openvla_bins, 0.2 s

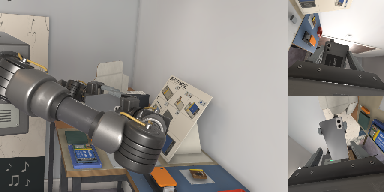R -115 38 1300, -66 -24 71, -9 97 24, 90. L -107 22 1369, 85 20 -49, 9 -97 -24, 73. Camera 1366, 9 -97 -23

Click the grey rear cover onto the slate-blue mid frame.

124 127 132 128 128 128 209 128 128 128 128 128 128 158
